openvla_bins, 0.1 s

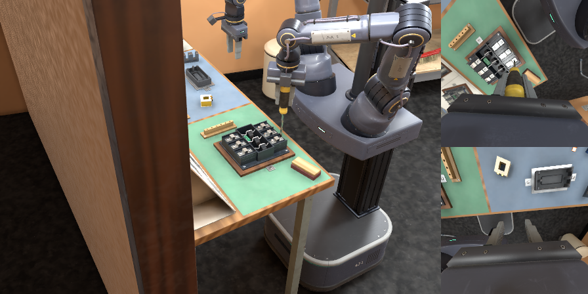R 49 -348 1795, 1 77 64, -48 -56 67, 45. L 195 -143 1496, 1 77 64, 98 13 -16, 29. Base. Camera 1915, 0 -77 -64

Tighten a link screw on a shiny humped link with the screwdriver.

128 128 128 128 128 128 105 128 128 128 127 161 154 1 128 128 128
